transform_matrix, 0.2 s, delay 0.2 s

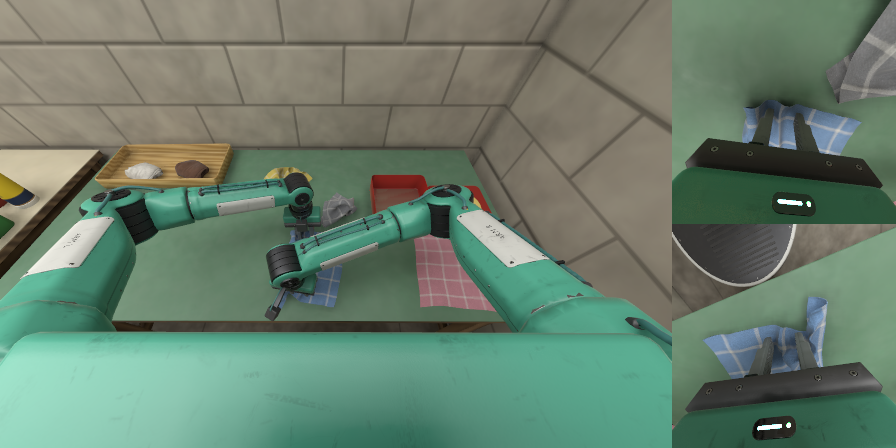R 348 107 14, 7 -1 -100, 17 98 0, 32. L 541 104 14, -7 0 -100, 3 -100 0, 30. Base. Head 0 54. Camera 127 1 661, 58 0 -81, 0 -100 0
right matrix: -0.982 0.173 0.073 0.348 0.173 0.985 -0.009 0.107 -0.073 0.004 -0.997 0.014; gripper: 0.032
left matrix: 0.997 0.034 -0.068 0.541 0.034 -0.999 -0.003 0.104 -0.068 0.001 -0.998 0.014; gripper: 0.030
base: 0.000 0.000 0.000
head: 0.002 0.948

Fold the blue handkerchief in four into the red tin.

right matrix: -0.982 0.173 0.072 0.348 0.173 0.985 -0.009 0.107 -0.072 0.003 -0.997 0.011; gripper: 0.025
left matrix: 0.997 0.034 -0.072 0.541 0.034 -0.999 -0.004 0.104 -0.072 0.001 -0.997 0.011; gripper: 0.025
